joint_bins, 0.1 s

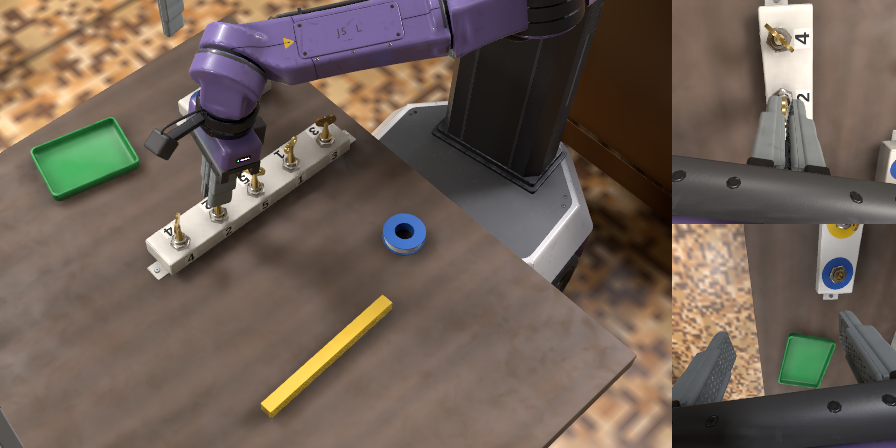R joints 133 39 42 94 97 87 -169, 536 -240 962, 0 0 -100, 0 100 0, 94. L joints 95 -3 72 42 -51 -86 -134, 652 -17 878, 15 -7 -99, -39 -92 1, 8. Torso joints 692. Camera 1148 534 1870, -46 -34 -82, -62 78 2

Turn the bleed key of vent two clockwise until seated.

128 128 128 128 128 128 128 255 131 128 123 129 132 130 154 64 128
